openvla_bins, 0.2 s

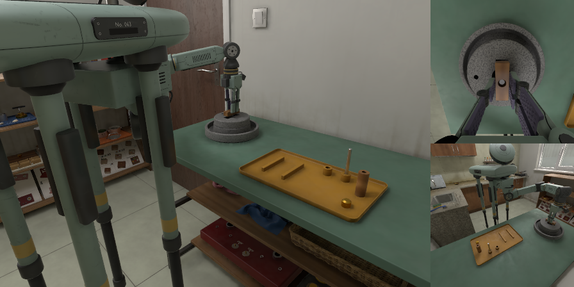R 74 -162 1278, 4 92 39, 68 26 -68, 25. Base. Camera 474, -4 -92 -39

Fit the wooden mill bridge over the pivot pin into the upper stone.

128 132 130 128 128 128 30 128 128 128
